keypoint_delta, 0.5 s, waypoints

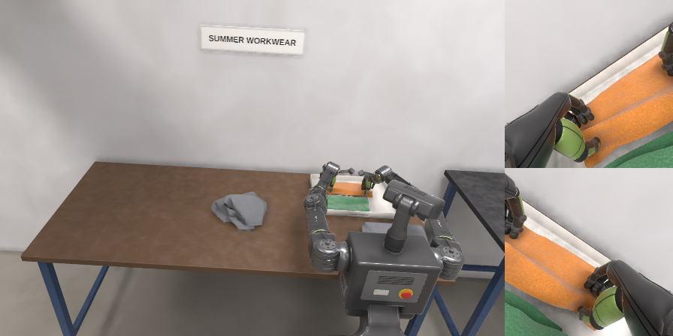R 667 1130 1662, -8 100 6, 5 -6 100, 32, tips 15 23 124, 21 70 125, 3 70 125, -12 68 121, -28 70 110. L 479 1129 1679, 10 99 5, -4 6 -100, 31, tips 15 -24 124, 22 -70 125, 4 -70 124, -12 -68 121, -27 -70 109. Base. Camera 1154, 2 52 85, 100 -5 0

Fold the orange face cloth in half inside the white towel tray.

R500501498499502487499499519t500493499i501509500m501509500r500507500l500507500 L501501499498501484500498519t500511500i500496500m499491501r500494500l500494500 B500500500
